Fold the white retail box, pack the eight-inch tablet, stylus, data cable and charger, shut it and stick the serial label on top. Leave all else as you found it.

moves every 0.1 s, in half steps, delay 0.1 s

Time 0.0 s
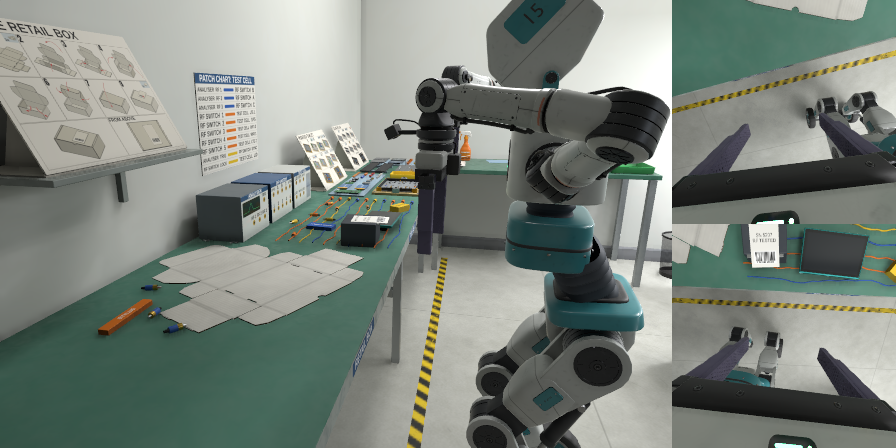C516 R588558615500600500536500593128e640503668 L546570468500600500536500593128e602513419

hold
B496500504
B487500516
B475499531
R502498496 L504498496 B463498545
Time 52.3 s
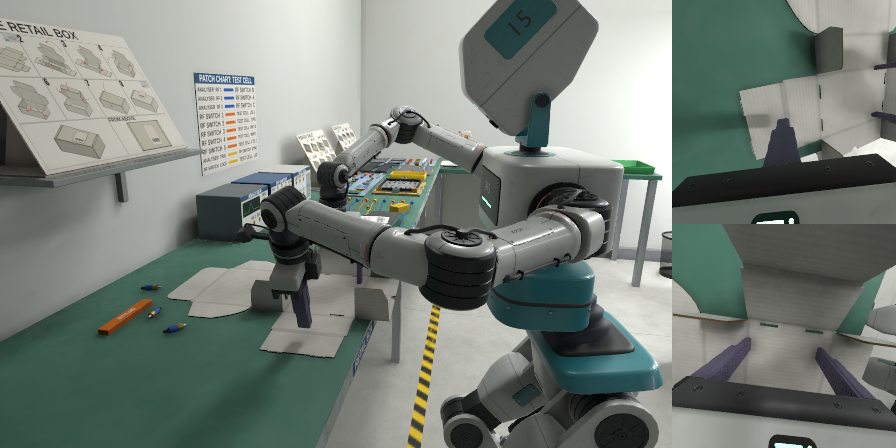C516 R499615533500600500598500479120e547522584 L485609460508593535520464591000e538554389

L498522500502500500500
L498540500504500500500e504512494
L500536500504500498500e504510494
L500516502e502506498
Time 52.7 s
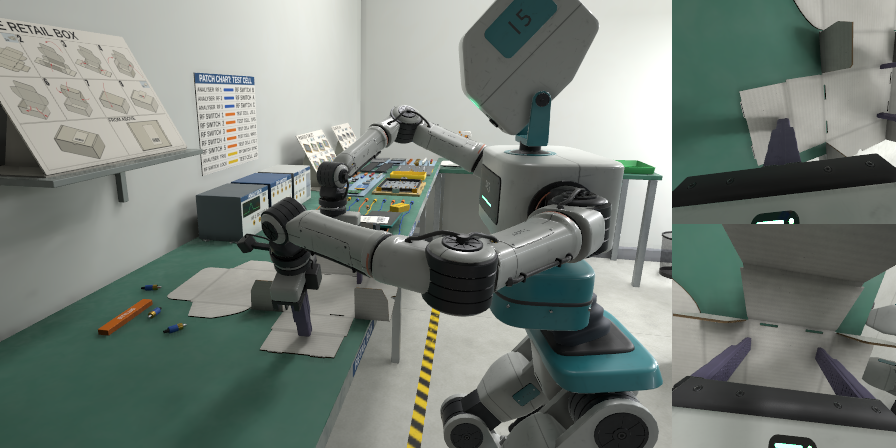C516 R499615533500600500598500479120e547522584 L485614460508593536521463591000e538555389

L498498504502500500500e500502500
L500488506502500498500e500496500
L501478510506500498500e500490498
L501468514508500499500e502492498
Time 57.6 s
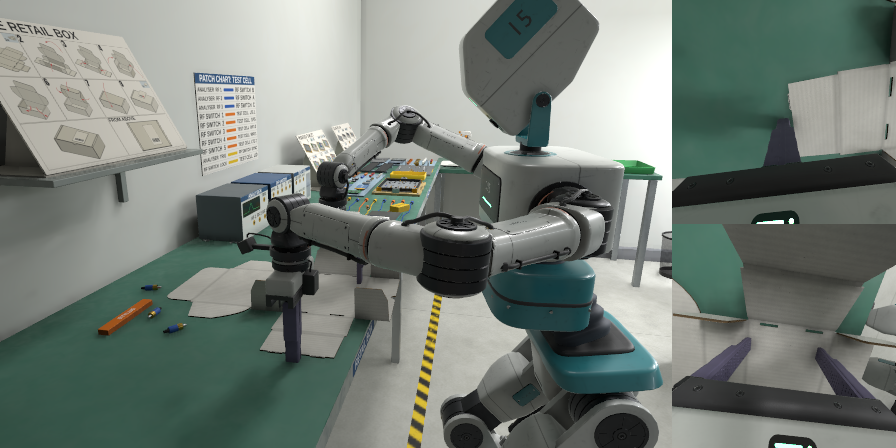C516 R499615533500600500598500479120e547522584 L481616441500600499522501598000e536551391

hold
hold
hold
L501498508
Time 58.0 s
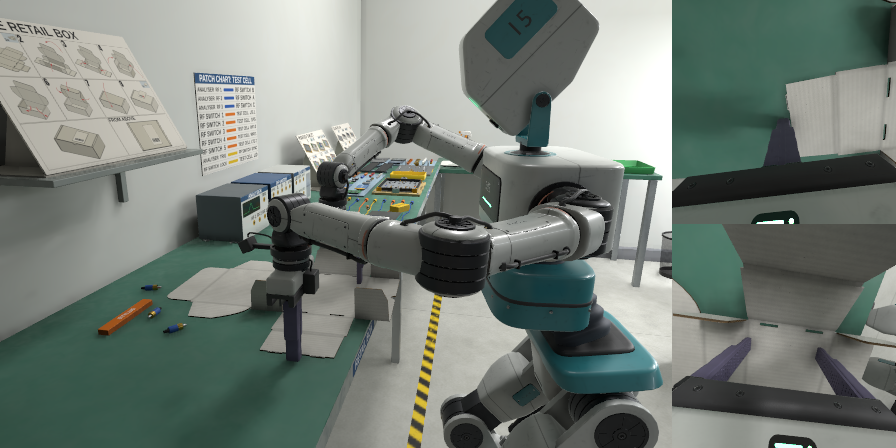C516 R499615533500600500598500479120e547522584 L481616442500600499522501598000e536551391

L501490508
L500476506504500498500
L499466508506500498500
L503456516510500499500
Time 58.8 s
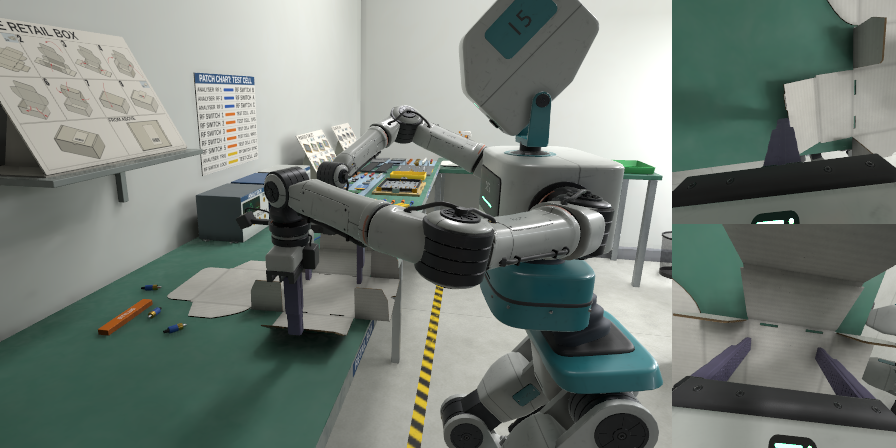C516 R499615533500600500598500479120e547522584 L482603447502600509522491597000e537547391

L513488561521500494500
L512512555523500494500
L509536543523500494500
L502546520520500496500
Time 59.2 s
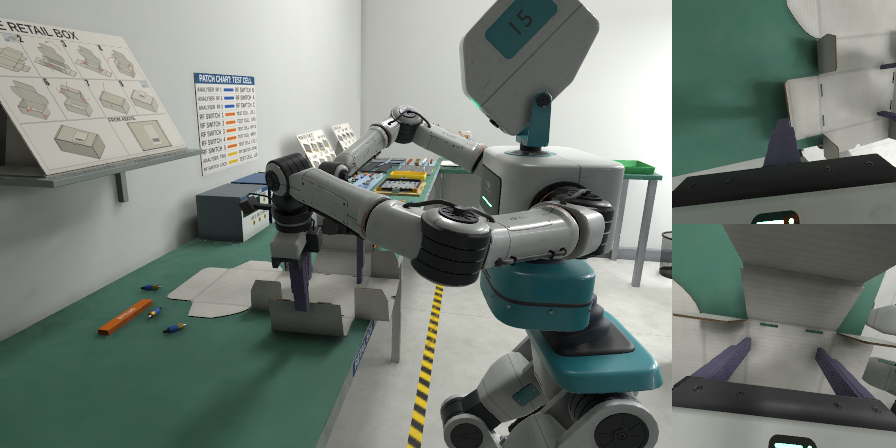C516 R499615533500600500598500479120e547522584 L485601459506597525521474594000e536550392

L500554506516500495500
L498556500512500497500
L498550498508500499500
L500536502
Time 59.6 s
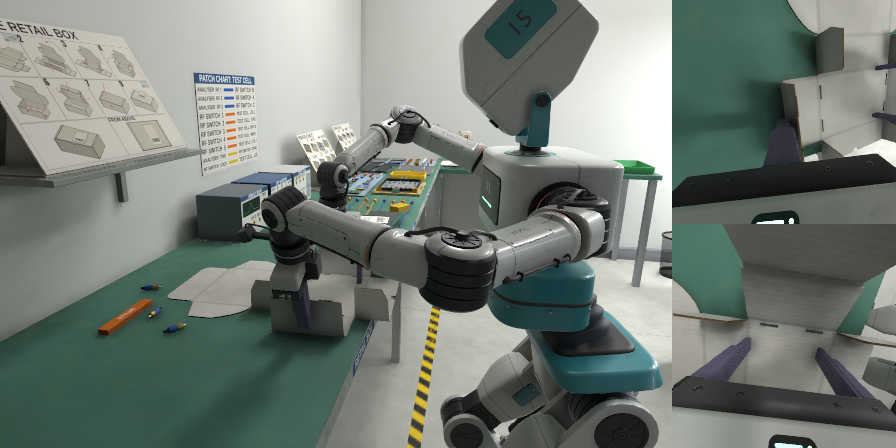C516 R499615533500600500598500479120e547522584 L485611460508593536520463591000e538557389

L500520504
L500500504502500498500
L500486506504500498500
L501476510504500498500e500488500
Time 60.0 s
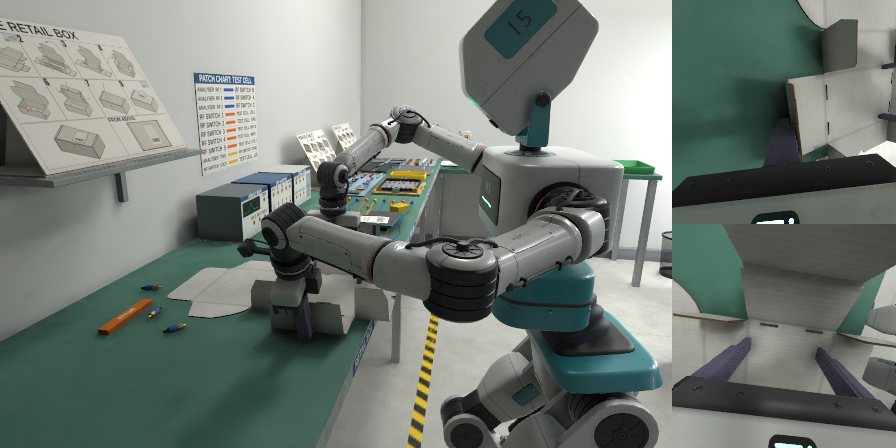C516 R499615533500600500598500479120e547522584 L486614461508592537520462590000e538558389

L501468514506500498500e500488500
L504462520510500497500e498486500
L506458531512500497500e498490504
L509456543512500497500
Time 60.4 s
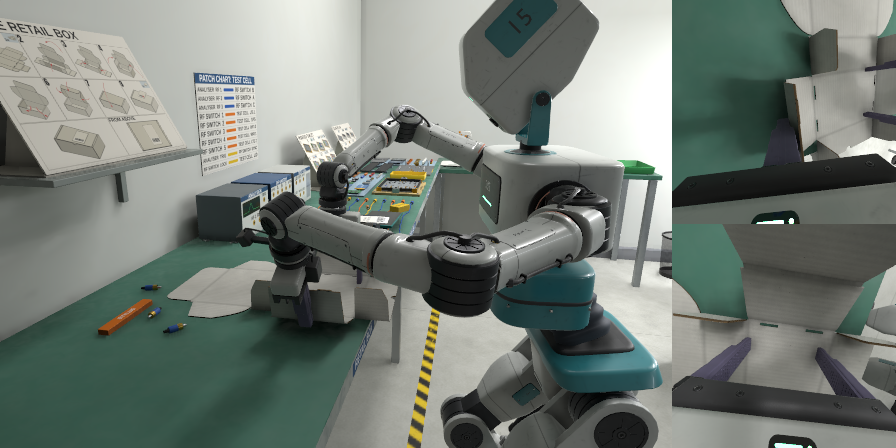C516 R499615533500600500598500479120e547522584 L486607463510590543519456588000e538555389

L512460555512500497500
L513470563
L515482565
L510496549
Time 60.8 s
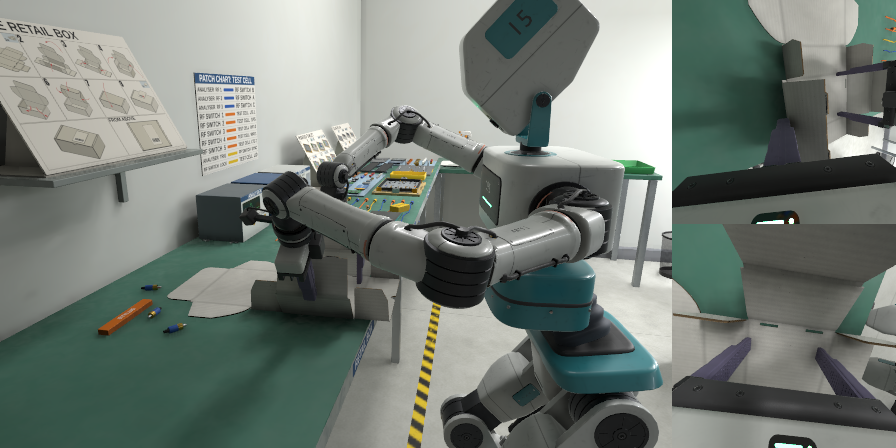C516 R499615533500600500598500479120e547522584 L488598472511587549519450585000e536553391

L504508522
L495518484
L488526451498500500500
L491530431494498500500
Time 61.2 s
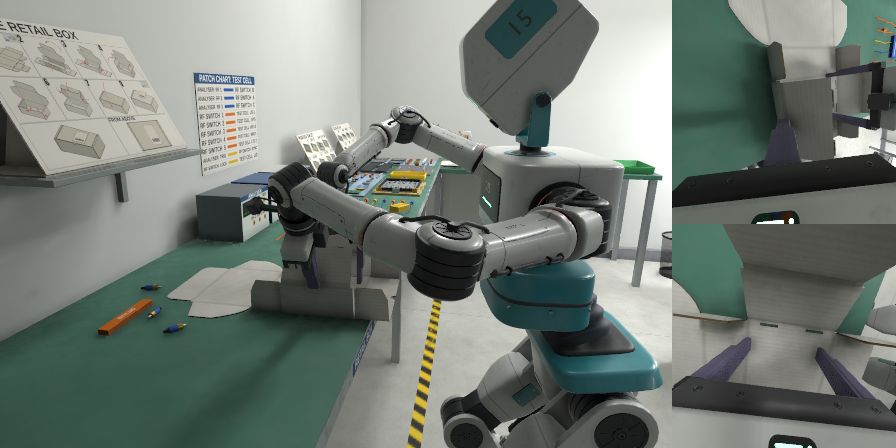C516 R499615533500600500598500479120e547522584 L489596477510586549519450584000e535553393

L502526426488494497500
L524506424484484495500
L544490425483476493500
L567480443481468488500e548478452
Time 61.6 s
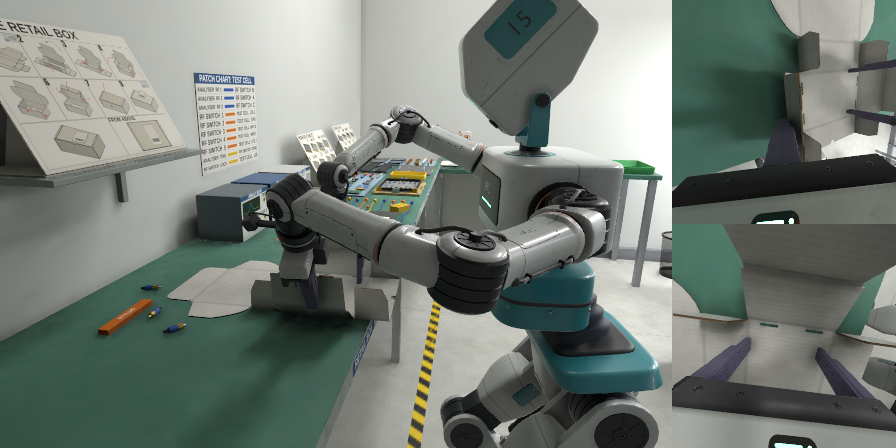C516 R499615533500600500598500479120e547522584 L492599459509590542510457590000e544553382

L583474465479460484500e543474461
L592472481479456482500e536474471
L593474489479456482500
L579476492481464484500
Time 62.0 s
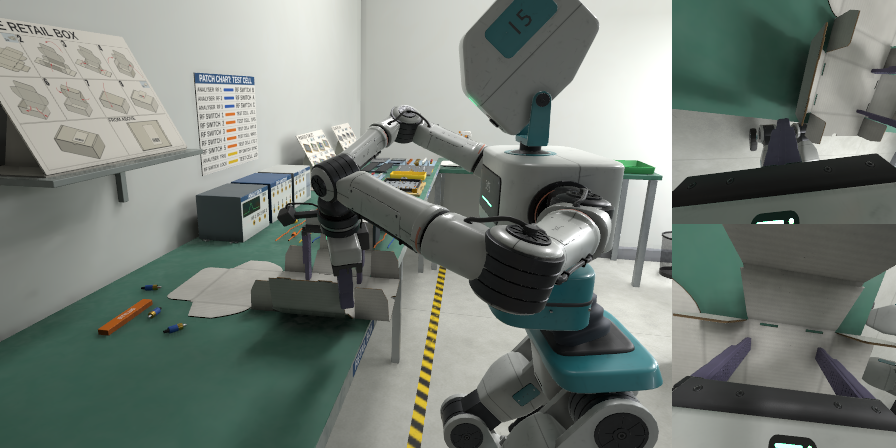C516 R499615533500600500598500479120e547522584 L508594453507594533483469593000e552548376

L557482494487474489500
L528492498493486493500
L508498501498496496500
hold
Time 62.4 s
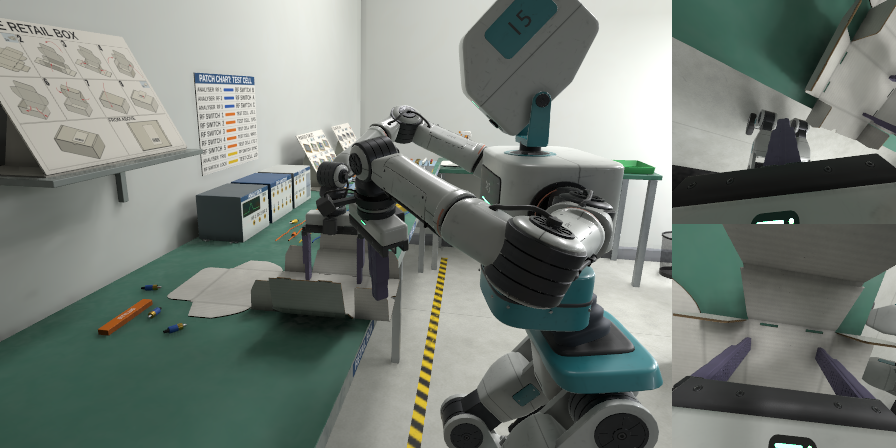C516 R499615533500600500598500479120e547522584 L521590451508597524462480590000e554546374

hold
hold
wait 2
L498500502
hold
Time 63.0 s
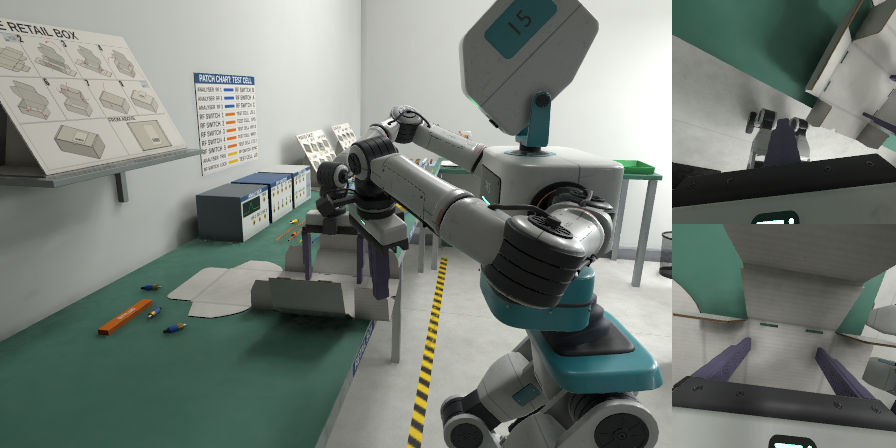C516 R499615533500600500598500479120e547522584 L521590452509596525462480590000e554546374

hold
hold
L499502532500480498540
L499502564498460498540
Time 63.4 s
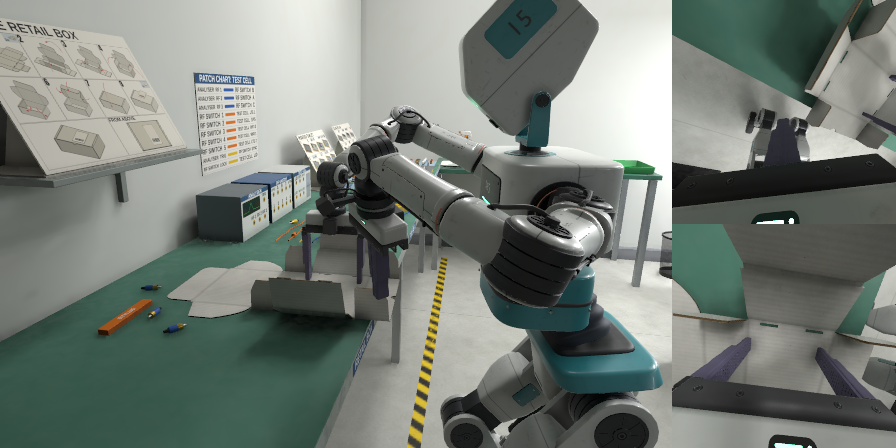C516 R499615533500600500598500479120e547522584 L521590452509596525460480589000e554546374

L499502584498446498540
L500504594498440498540e452470550
L500504598498438496540
L500504596500438498540
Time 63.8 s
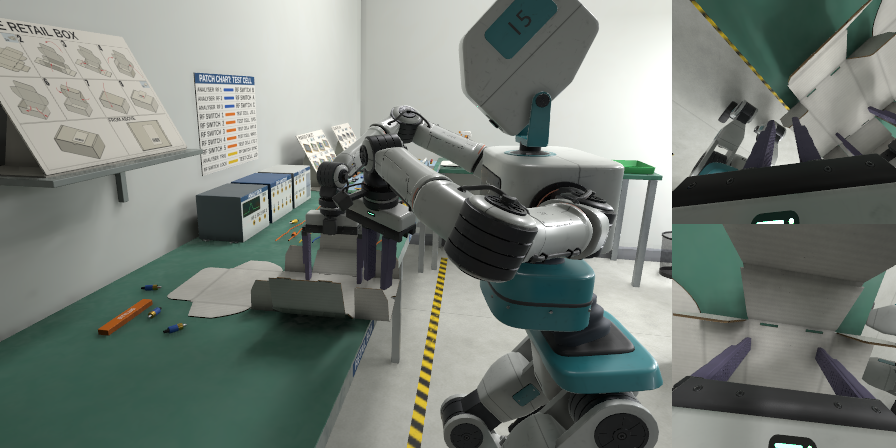C516 R499615533500600500598500479120e547522584 L521591471500597524427483566043e545542383

L501516590506444500540
L504528581510450505539
L506542571513458509500
L507552563517466513500
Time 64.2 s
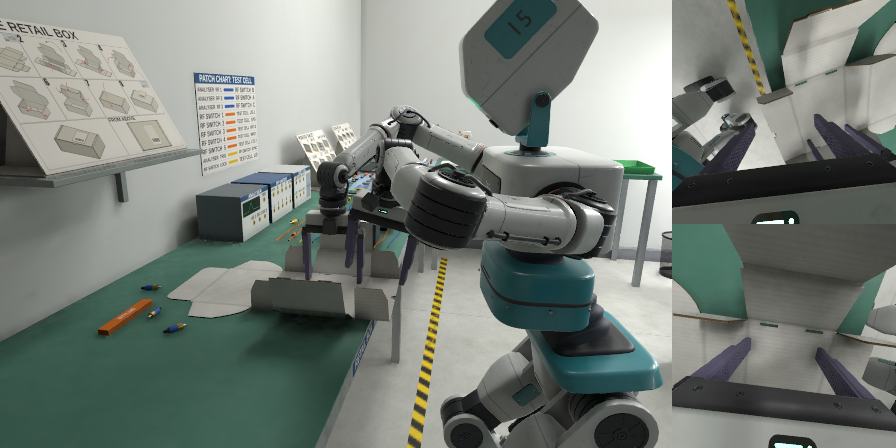C516 R499615533500600500598500479120e547522584 L521596492485595526407478528110e533537399

L504558550515474515500
L501558536513482513500e484520529
L496556524509490511500e488520519
L491552513505496508500
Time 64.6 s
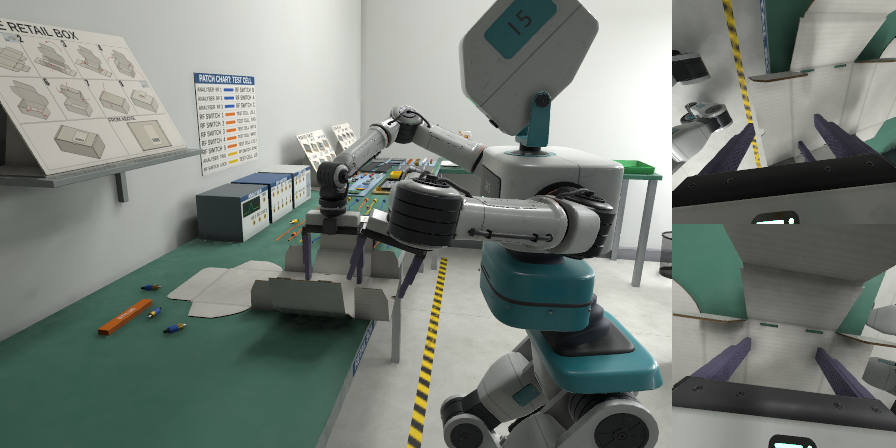C516 R499615533500600500598500479120e547522584 L522607500472591531406467513110e530540404

L492546505502498504500
L492538501
L490524501
L490510503
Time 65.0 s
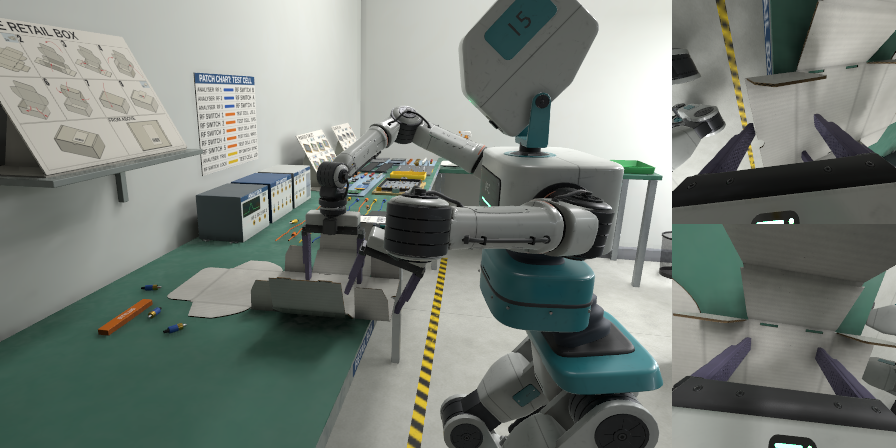C516 R499615533500600500598500479120e547522584 L520616501469590532407464511110e528545407

L488494503
L486480503
L486470503502500496500
L482464505506502494500
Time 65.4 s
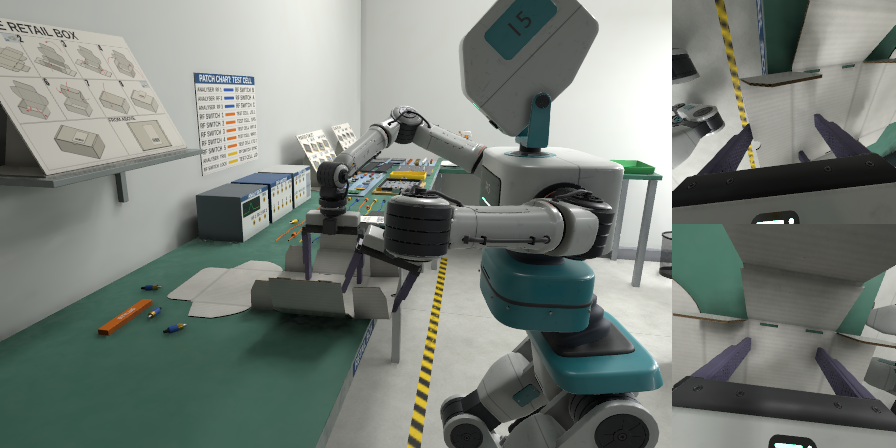C516 R499615533500600500598500479120e547522584 L519613502471590532407466511111e528544406

L477466506509502491500
L473468508509502487500
L471472512511504483500
L467476513512504481500
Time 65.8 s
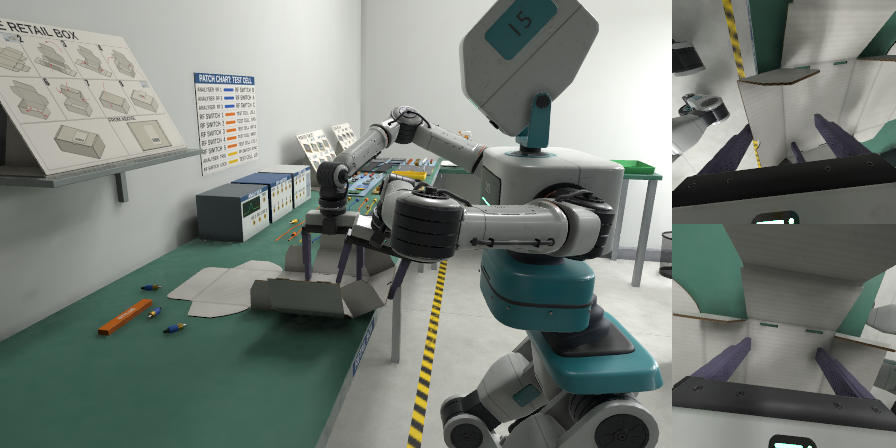C516 R499615533500600500598500478120e547522584 L515607503483591538404476513111e530544402

L465482515510504481500
L465486515506506480500
L469492512503506484500
L475496508501504490500
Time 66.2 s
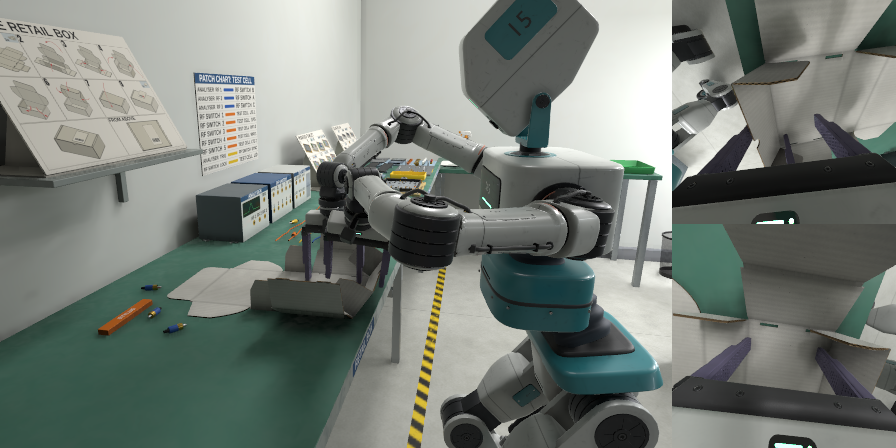C516 R499615533500600500598500478120e547522584 L510604506498590543402490517111e530546403

L484498505
hold
hold
L496506498500498500460
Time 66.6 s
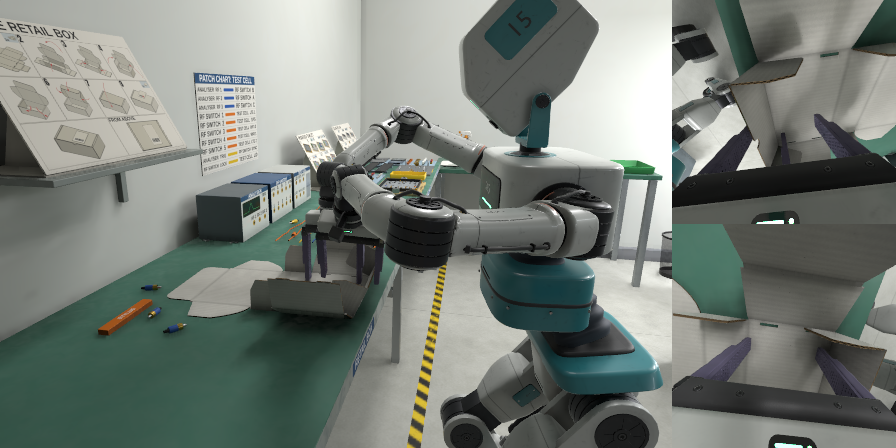C516 R499615533500600500598500478120e547522584 L509603506501590543402493519111e528547405

L496512496500498500460
L501518492500500500460
L503520490
L505524490500500498460e505502488
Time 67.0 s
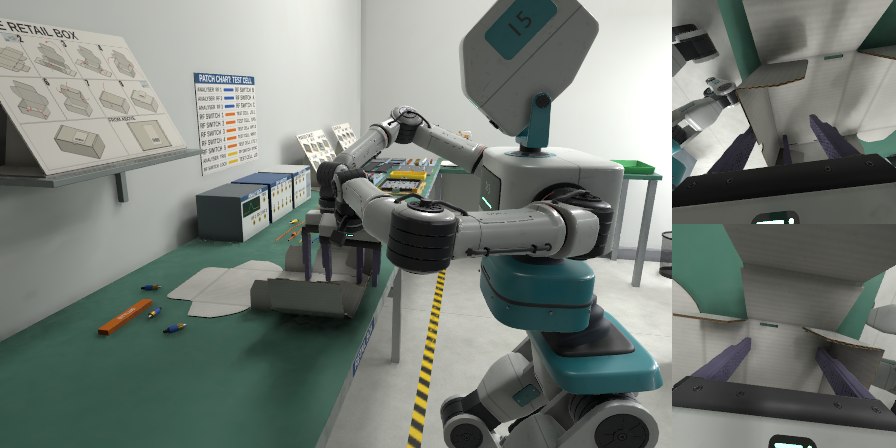C516 R499615533500600500598500478120e547522584 L510605505502590543402493519083e529548404

L507522493498502496460e503504492
L509524491496502494460e500508498
L513522493498502494466
L507524493498502496500
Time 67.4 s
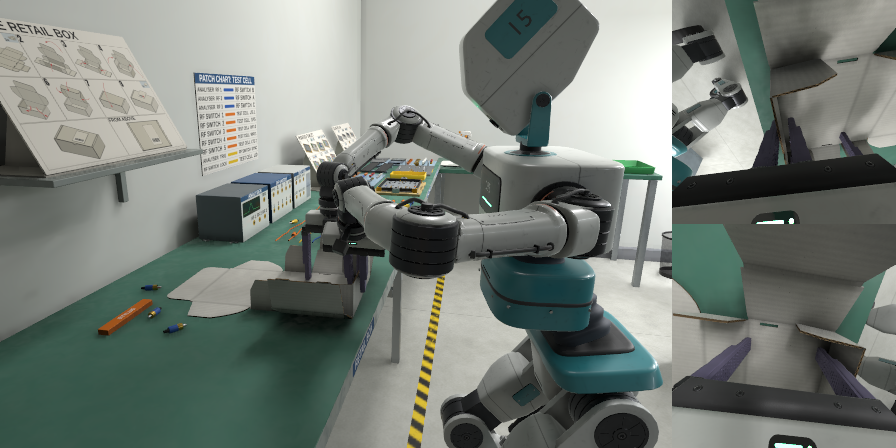C516 R499615533500600500598500478120e547522584 L513609504507590542402497521007e529549403

L499526492498500496500
L501528492
L501530492
L501530492496500496500
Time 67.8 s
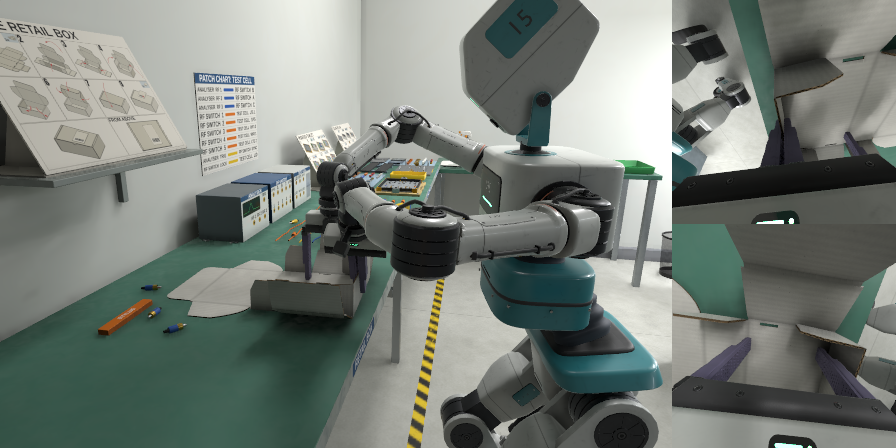C516 R499615533500600500598500478120e547522584 L514609503508590543402498522003e530550402

hold
hold
R490496505500500500476 L501526492
R473476510 L501520492
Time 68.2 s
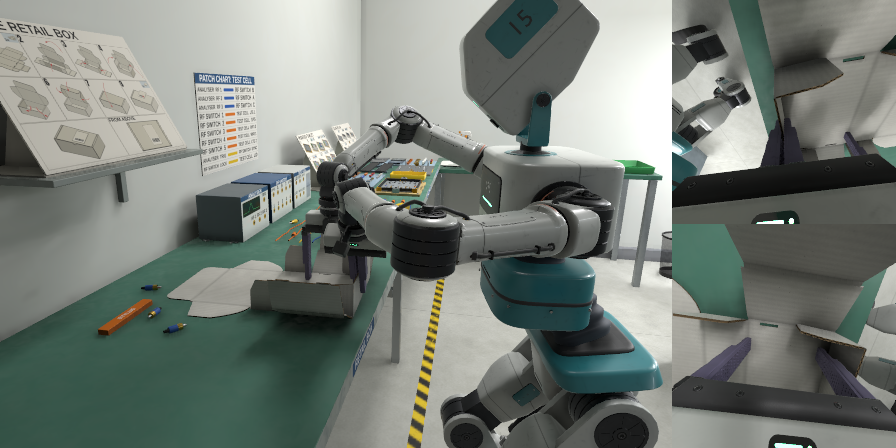C516 R499615533500600500598500478120e547522584 L514609503508590543403498522003e530550402

R447464516500500498500 L501516492
R428468518 L501510492
R418482524500500496500 L501508492
R414490525
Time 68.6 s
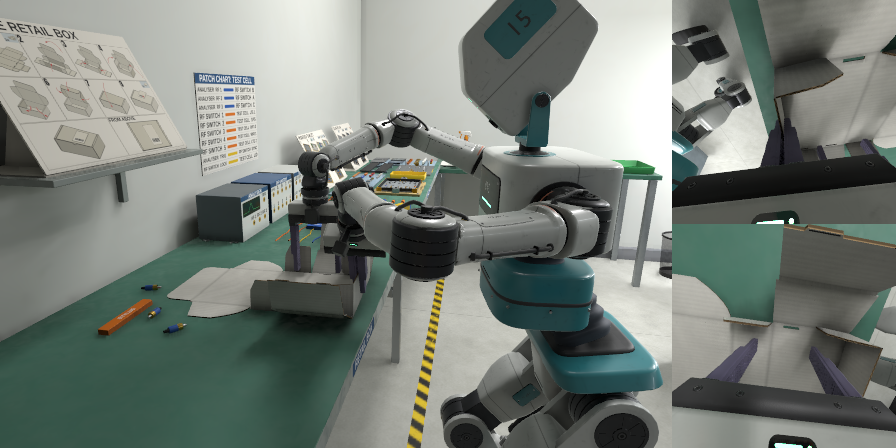C516 R486609536502600500598498478096e545524581 L514609503509590542403499522003e530550402

R424494522500500498500
R442496519
R470500522500500500500
R494502528
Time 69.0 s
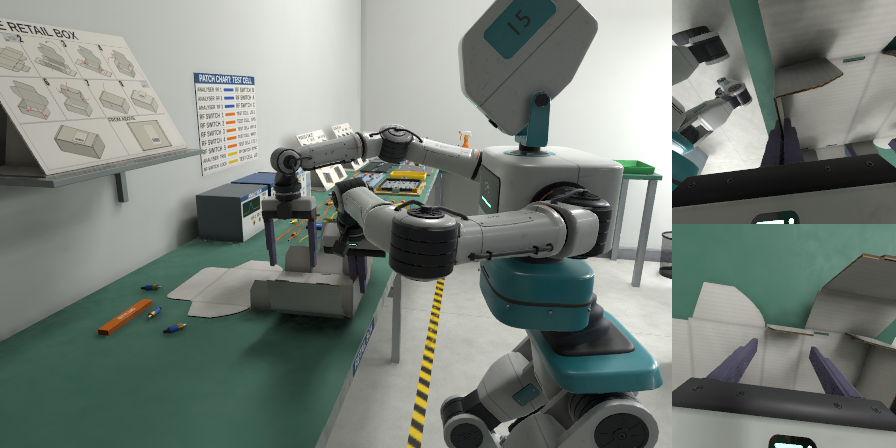C516 R472608541504600499597496478096e539534570 L514609503509590542403499522003e529550402

R509504535
R515506537
R516506527
R513504513
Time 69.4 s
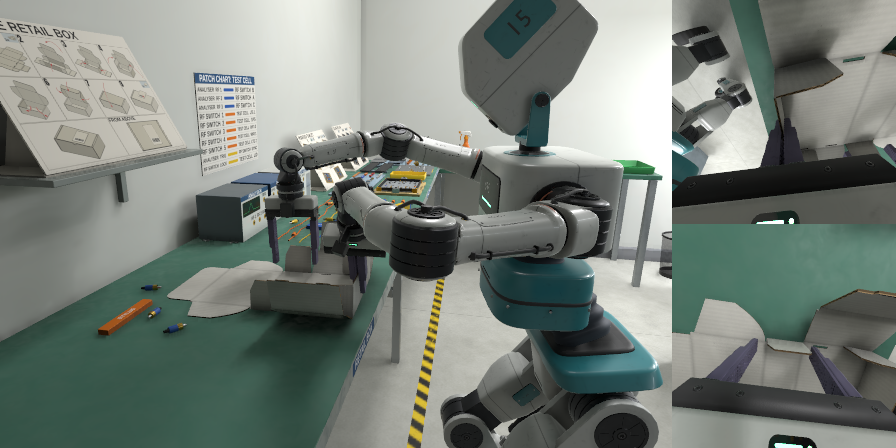C516 R474609548504600499597496478096e540533576 L514609503509590542403499522003e530550402

hold
R502502502
hold
hold
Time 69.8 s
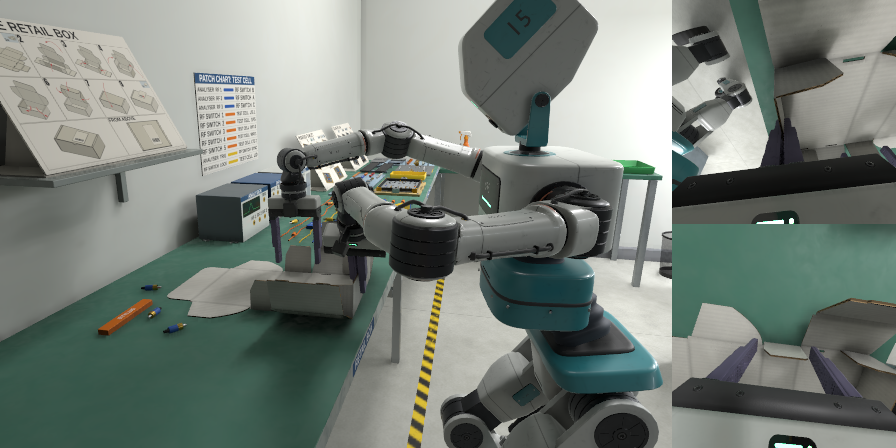C516 R475609549503600499598496478096e541532579 L514609503509590542403499522003e530550402

hold
hold
R500500498
hold
R500500500
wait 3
R508500497 L498506496498498498500
R519500493 L498506496498496498500
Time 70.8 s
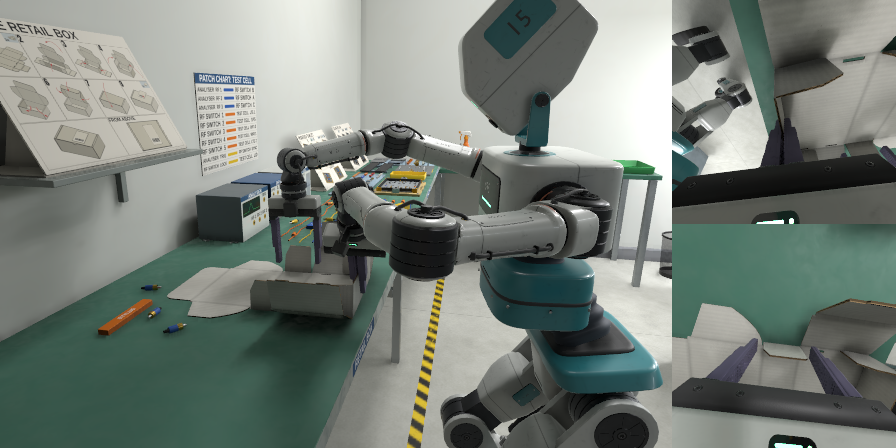C516 R476609549504600499597496478096e542531580 L514609503509590542403499522003e530550402

R523498494e513480515 L496506496498494498500
R520494496
R521490494 L494506496498492500500
R521488492 L492506497498490500500
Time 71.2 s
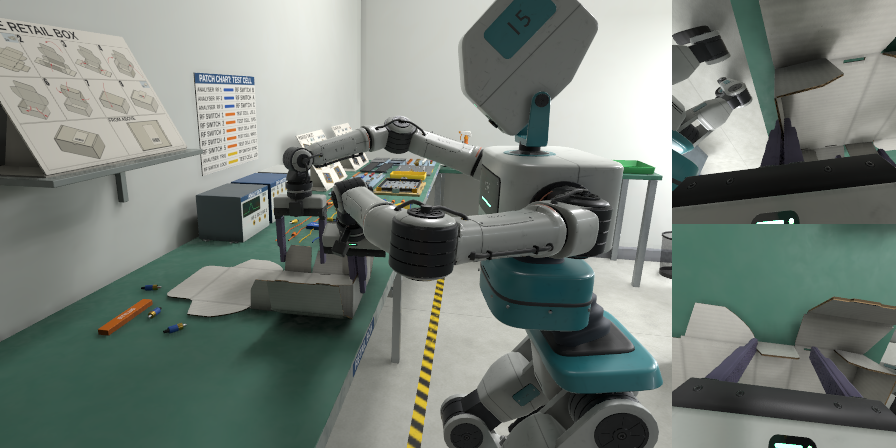C516 R479608548503600500598497478097e544528582 L514609503509590542402500522003e529550402

R525486492
R527484492 L490506499500492500500
R531484490498500496500 L490506501500492502500
R531484490
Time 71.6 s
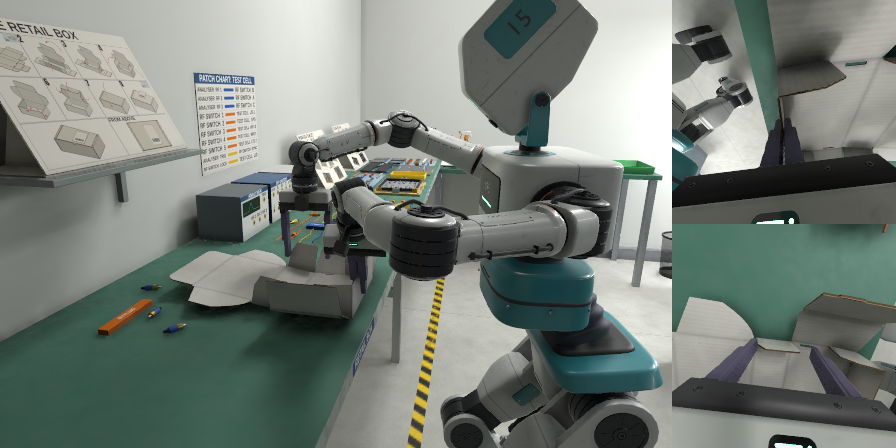C516 R482604548501600500597499478098e546525584 L514609502510590541402501521004e529550402

R537484489 L490506501
R541484487 L492506501500494502500
R547488486 L492506501500496502500
R549492486 L494506502
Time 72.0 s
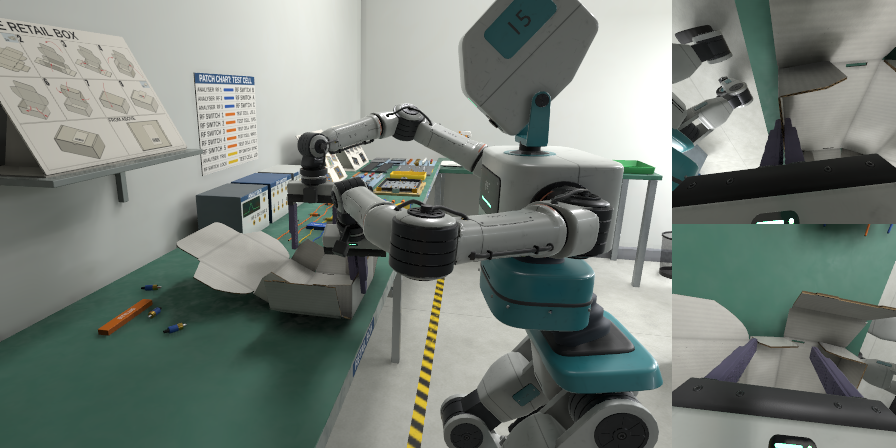C516 R488599546500600500597500478098e550520588 L514609502510591541402501521004e529550402

R551500488 L494506500500496502500
R551506488 L496506500500498502500
R551514488e513490511
R549520490 L498506500500498500500
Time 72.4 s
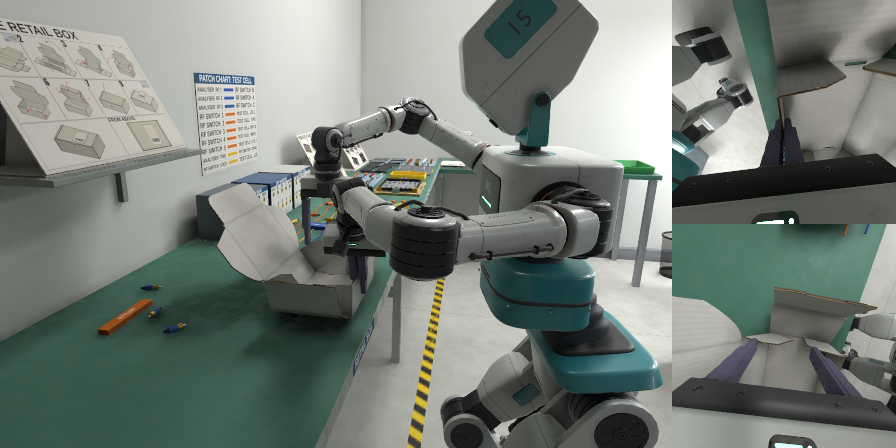C516 R496595544500600500597500478097e554516592 L514609502510590541403500522004e529550402

R541522491498500494500
R531522494
hold
R508516501
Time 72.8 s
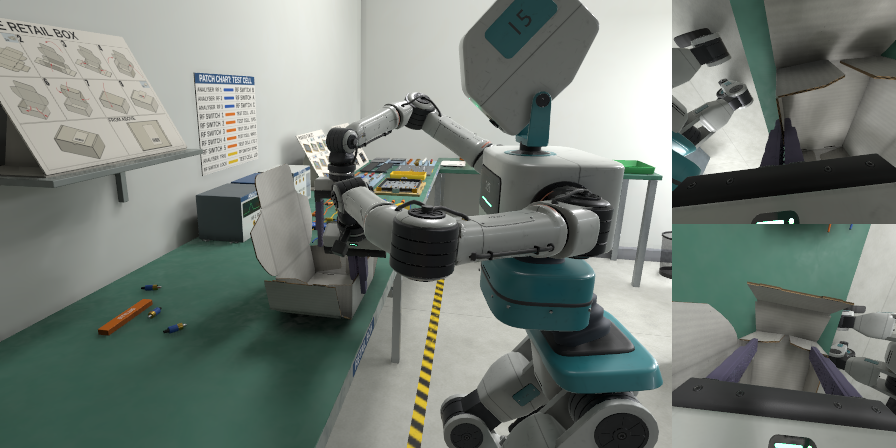C516 R504596542499600500598501478096e557513594 L515609502510590542403500524003e529550402

hold
hold
R506516500500502494500
R508516499
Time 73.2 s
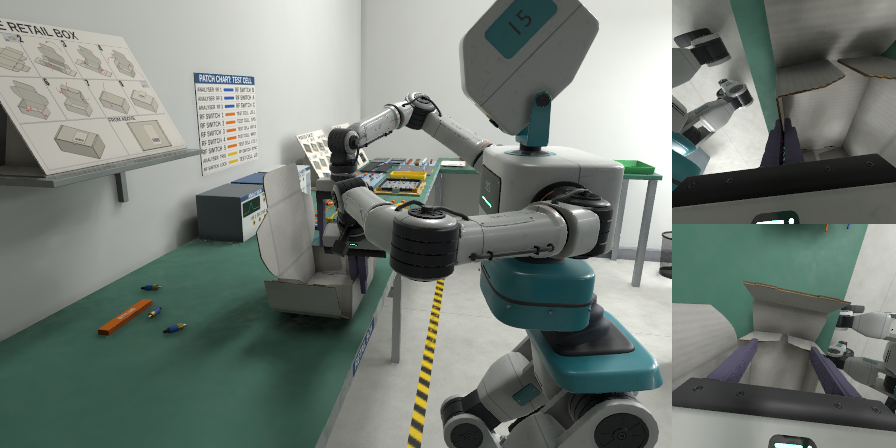C516 R505597542499600500598501478096e557513594 L515609502510590542403500524003e529550402

R508516499498504494500
R510516499
R512516497498504494500
hold
